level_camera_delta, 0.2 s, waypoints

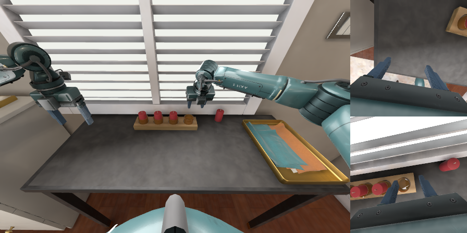R 101 311 486, -2 90 44, 100 0 5, 54. L -357 270 320, 1 100 1, 100 -1 -1, 90. Base. Head 0 38. Camera 435, 0 62 79, 100 0 0

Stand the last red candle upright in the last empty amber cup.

R534500505500503500500 L500500500 B500500500 E499500
